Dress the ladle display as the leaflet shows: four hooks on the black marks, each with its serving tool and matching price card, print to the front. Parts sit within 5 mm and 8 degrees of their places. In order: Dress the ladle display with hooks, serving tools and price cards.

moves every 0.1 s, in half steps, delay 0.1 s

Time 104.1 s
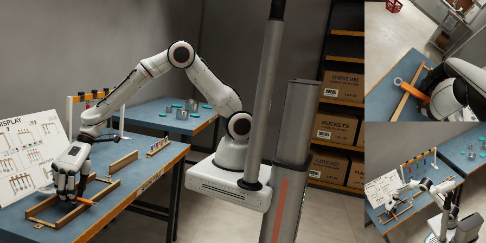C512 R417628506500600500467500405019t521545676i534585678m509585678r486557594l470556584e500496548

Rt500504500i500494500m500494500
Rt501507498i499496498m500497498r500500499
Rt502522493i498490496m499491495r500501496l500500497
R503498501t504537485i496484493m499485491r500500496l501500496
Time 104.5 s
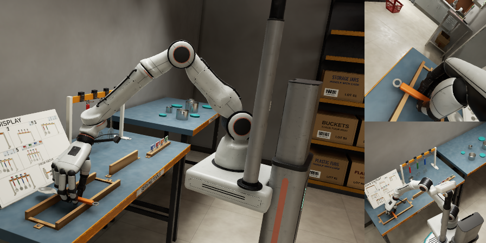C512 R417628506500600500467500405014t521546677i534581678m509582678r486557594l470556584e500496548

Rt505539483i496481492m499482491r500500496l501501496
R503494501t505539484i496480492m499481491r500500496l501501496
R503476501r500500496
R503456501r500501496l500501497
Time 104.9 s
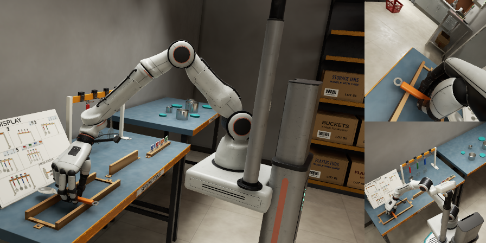C512 R417627506500600500467500405011t521549676i534581678m509582678r486557587l470557578e501495548

R502432506496504501500r500501496l500501497
R502414512491510504500
R505400524485516506500r499501496l500501497
R508398538481520505500
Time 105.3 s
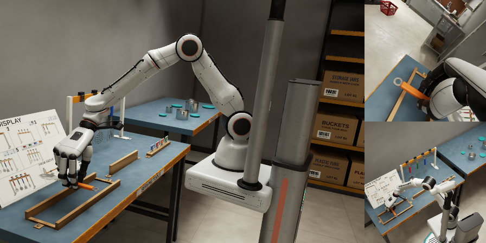C512 R417612508498600495463494407011t521549676i534581678m509582678r486558583l470558575e507489550

R510408554479524506500
R512420570477524507500r500502498l500501498
R515436582475526508500
R513454589475526508500
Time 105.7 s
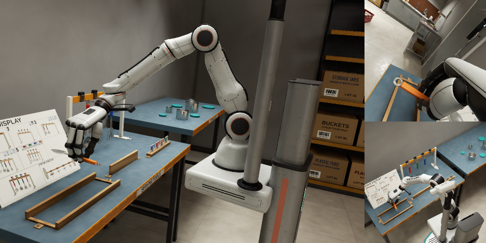C512 R419591522488597477446474420011t521549676i534581678m509582678r486560580l469559572e524478558

R515468593475526508500
R517480592475526508500
R516490590475526508500
R515494589475526508500
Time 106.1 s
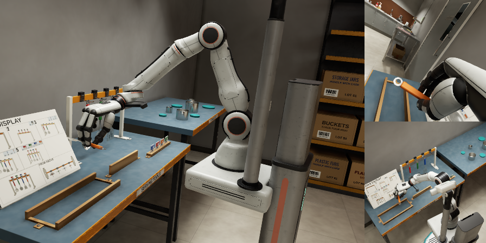C512 R421586539477591464435458436011t521549676i534581678m509582678r486560580l469559572e529476563

R514498587475528508500
R516500584477528507500
R517500581477526507500
R515498578475526508500
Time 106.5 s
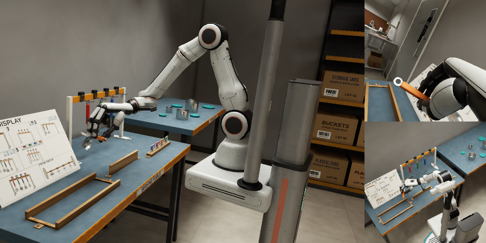C512 R423584557463581454428444459011t521549676i534581678m509582678r486560580l469559572e531477571

R514500580475526508500
R515500576475526508500
R514500574475526508500
R516500573475526508500
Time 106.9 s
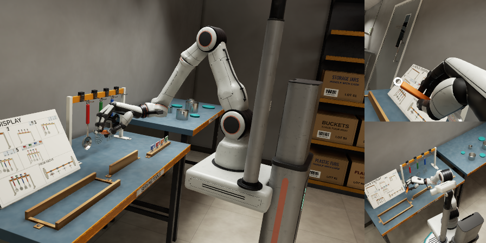C512 R426583576447567448426433489011t521549676i534581678m509582678r486560580l469559572e530480581

R515500571475526508500
R514500570475528508500
R512500570476528509500
R512502570476526509500
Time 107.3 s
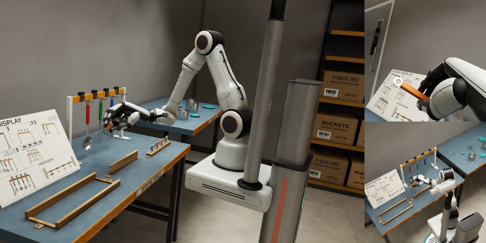C512 R428582590434555448430430514011t521549676i534581678m509582678r486560580l469559572e529483587

R514502568475526508500
R514500568475526508500
R514500568476526509500
R514500568476526509500
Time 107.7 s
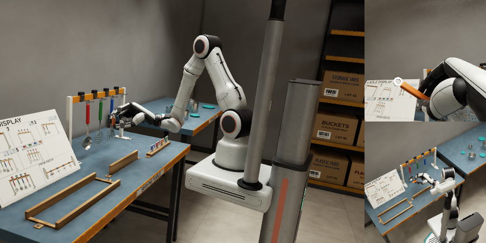C512 R430581606421541454440430540011t521549676i534581678m509582678r486560580l469559572e528487594

R512500568473528508500
R512498568473528508500
R512498568476528509500
R512500568476528509500
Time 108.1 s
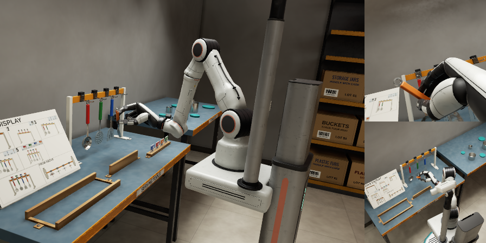C512 R432580621411527464455437563011t521549676i534581678m509582678r486560580l469559572e527491599

R513500572475528508500
R511498573475528508500
R511496573476528509500
R512498575476528509500
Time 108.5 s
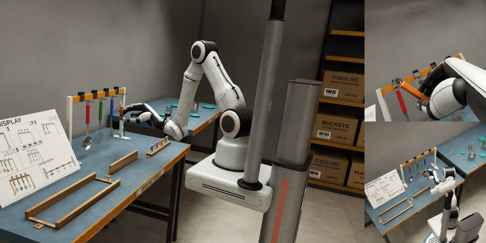C512 R434579638404516479474448582011t521549676i534581678m509582678r486560580l469559572e526493602

R510496575475528508500
R511496577473528508500
R510494582476528509500
R512494586476528509500
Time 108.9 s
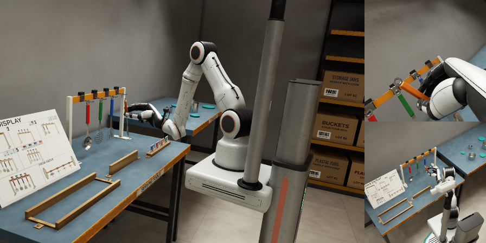C512 R436578656400507496494464593011t521549676i534581678m509582678r486560580l469559572e525494602

R512494592475530508500
R513494594475528508500
R513492598475528508500
R509496600477528507500
